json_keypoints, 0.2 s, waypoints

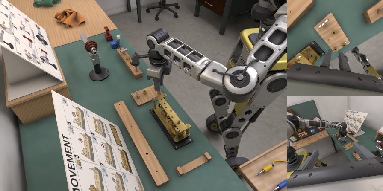R 411 -125 1195, -6 94 -35, 100 7 1, 110. L 460 184 909, 0 0 -100, -41 -91 0, 24. Base. Camera 505 816 1536, 2 -68 -73, -100 4 -6
{"right": {"points": [418.2, -237.1, 1237.4, 346.1, -129.4, 1194.8, 475.8, -120.4, 1196.2]}, "left": {"points": [460.6, 183.3, 1029.3, 451.0, 163.9, 909.3, 469.1, 203.6, 909.4]}, "base": [0.0, 0.0, 0.000]}

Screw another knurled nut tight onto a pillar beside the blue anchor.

{"right": {"points": [418.3, -237.0, 1237.4, 346.2, -129.3, 1194.8, 475.9, -120.3, 1196.2]}, "left": {"points": [460.4, 183.8, 1012.7, 450.8, 164.3, 892.6, 469.0, 204.0, 892.7]}, "base": [-0.2, 0.0, 0.000]}
